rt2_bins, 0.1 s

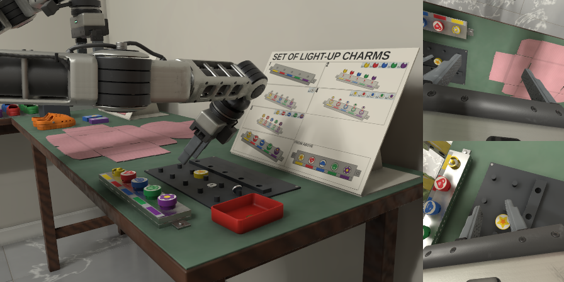R 535 -151 834, -34 54 -77, 85 53 -1, 42. L 403 61 1021, 0 0 -100, 0 100 0, 110. Base. Camera 123 -877 1051, 53 82 -22, 84 -55 -3

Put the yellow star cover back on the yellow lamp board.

0 130 126 128 128 127 131 158 128 128 128 128 128 128 0 128 128 128
